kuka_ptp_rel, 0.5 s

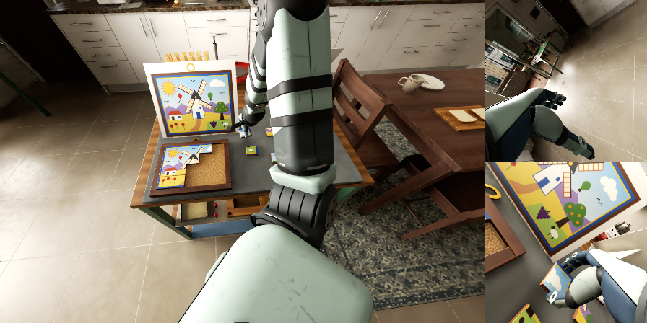R joints 152 21 -34 125 3 16 0, 395 -475 72, -3 -3 -100, 77 -64 0, 45, tips 13 10 105, 20 67 105, 5 68 105, -8 35 48. L joints 170 63 37 111 75 -8 -42, 453 378 261, 0 1 -100, -99 -15 0, 81, tips 13 10 103, 18 -89 104, 3 -89 105, -11 -90 102. Torso joints 633. Base. Head -53 55. Camera 95 -58 576, 34 -46 -82, -80 -60 0

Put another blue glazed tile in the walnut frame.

R: PTP_REL {A1 -7.31, A2 -19.77, A3 20.81, A4 1.47, A5 14.74, A6 -7.15, A7 33.12}
R: GRIP(30.4)
L: PTP_REL {A1 0.19, A2 0.00, A3 0.08, A4 0.25, A5 0.16, A6 -0.03, A7 0.19}
